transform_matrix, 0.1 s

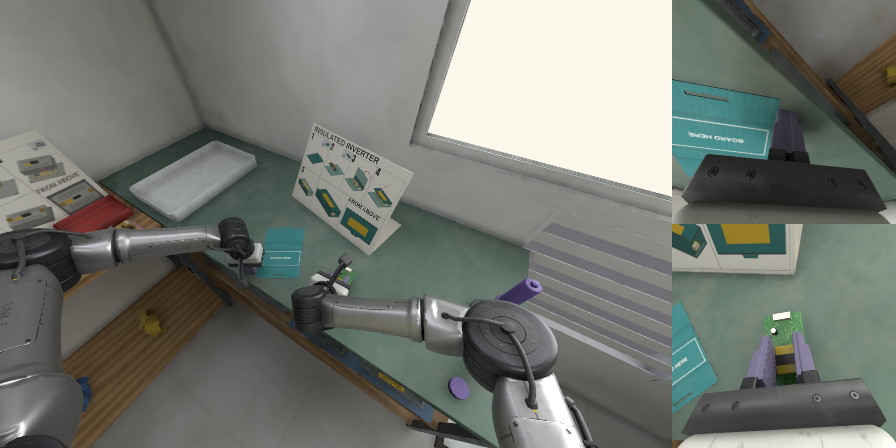R 484 156 72, 77 -2 -64, -3 -100 0, 23. L 423 435 12, 1 0 -100, -47 88 0, 0. Base. Head 27 50. Camera 229 36 654, 57 29 -77, 45 -89 0
right matrix: 0.641 -0.032 0.767 0.484 -0.023 -0.999 -0.023 0.156 0.767 -0.002 -0.641 0.072; gripper: 0.023
left matrix: -0.884 -0.468 0.006 0.423 -0.468 0.884 0.002 0.435 -0.006 -0.001 -1.000 0.012; gripper: 0.000
base: 0.000 0.000 0.000
head: 0.472 0.873

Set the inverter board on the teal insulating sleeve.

right matrix: 0.638 0.107 0.763 0.490 0.067 -0.994 0.084 0.136 0.767 -0.002 -0.641 0.084; gripper: 0.012
left matrix: -0.815 -0.579 -0.002 0.423 -0.579 0.815 -0.002 0.408 0.003 0.000 -1.000 0.011
